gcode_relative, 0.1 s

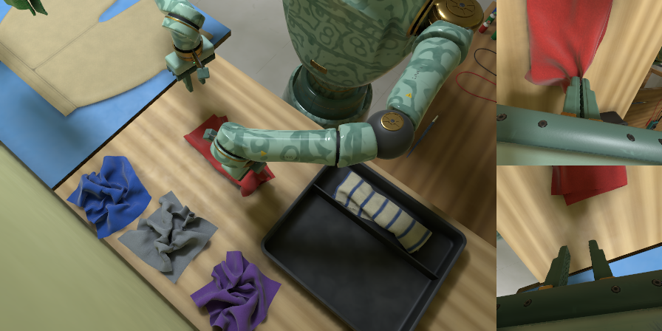R 474 -186 101, 0 2 -100, 98 -17 0, 29. L 534 70 69, -35 1 -94, -94 5 35, 2. Base. Camera 856 304 933, -32 -26 -91, -65 76 1

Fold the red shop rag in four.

T2 G91 G1 X-0.6 Y0.0 Z-0.8 A-0.1 B0.6 C0.0 S2.1
